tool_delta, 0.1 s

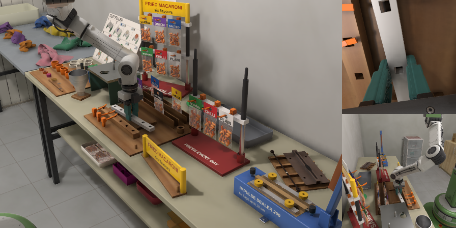R -184 846 1630, 0 100 0, 76 0 65, 25. Base. Camera 882, -1 46 89, 100 2 0

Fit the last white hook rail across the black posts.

R500500494500500500475
